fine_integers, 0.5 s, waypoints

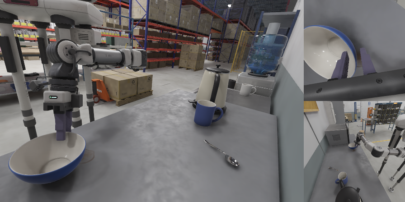R 267 -633 63, 0 -30 -95, 0 95 -30, 26. Camera 452 -1009 321, 14 92 -37, 99 -11 8
26678,-63254,6280,-77,-31036,4823,2605

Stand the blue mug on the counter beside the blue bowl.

32199,-60332,10135,597,-31526,4242,4205
